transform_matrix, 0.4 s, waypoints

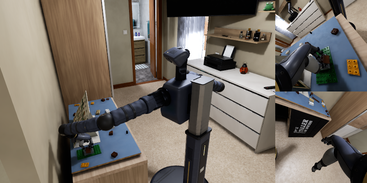R 388 -333 935, 0 0 -100, 86 50 0, 96, tips 15 -12 123, 21 106 124, 4 106 125, -13 107 122, -28 104 102. L 343 598 831, 0 -3 -100, 10 99 -3, 13, tips 11 -31 123, 26 -68 127, 5 -50 122, -10 -43 56, -22 -42 51. Base. Camera -677 967 1681, 71 -58 -40, -65 -76 -5
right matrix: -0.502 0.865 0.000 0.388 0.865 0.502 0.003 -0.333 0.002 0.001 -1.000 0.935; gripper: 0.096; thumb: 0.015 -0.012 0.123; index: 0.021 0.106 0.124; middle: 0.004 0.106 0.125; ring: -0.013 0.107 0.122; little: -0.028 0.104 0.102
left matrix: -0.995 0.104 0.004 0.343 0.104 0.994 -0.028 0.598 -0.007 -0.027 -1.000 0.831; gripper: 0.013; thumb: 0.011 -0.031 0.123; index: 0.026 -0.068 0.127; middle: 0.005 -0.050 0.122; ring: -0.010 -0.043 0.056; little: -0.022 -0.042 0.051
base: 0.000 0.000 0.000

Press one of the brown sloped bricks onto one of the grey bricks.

right matrix: -0.502 0.865 0.000 0.388 0.865 0.502 0.003 -0.334 0.002 0.002 -1.000 0.935
left matrix: -0.995 0.103 0.006 0.342 0.103 0.994 -0.027 0.598 -0.009 -0.026 -1.000 0.833; gripper: 0.000; thumb: 0.015 -0.054 0.115; index: 0.022 -0.045 0.119; middle: 0.006 -0.046 0.119; little: -0.021 -0.042 0.051
